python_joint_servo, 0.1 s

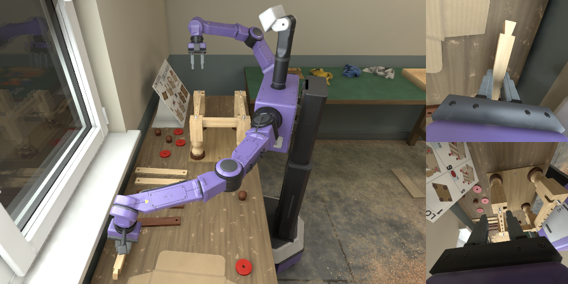R joints 138 41 62 81 110 114 73, 491 -165 342, -13 41 -90, -95 -31 0, 40. L joints 72 79 110 45 -62 -91 -83, 457 752 54, 22 6 -97, 94 25 23, 21. Torso joints 686. Base. Camera 14 1183 897, 22 -77 -60, -96 -28 0
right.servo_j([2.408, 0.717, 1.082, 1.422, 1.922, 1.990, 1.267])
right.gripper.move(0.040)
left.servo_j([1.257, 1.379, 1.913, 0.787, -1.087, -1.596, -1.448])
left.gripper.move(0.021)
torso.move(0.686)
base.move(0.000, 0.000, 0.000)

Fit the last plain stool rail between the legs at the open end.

right.servo_j([2.408, 0.719, 1.082, 1.423, 1.922, 1.989, 1.267])
left.servo_j([1.337, 1.498, 1.918, 1.062, -1.067, -1.739, -1.291])
left.gripper.move(0.008)
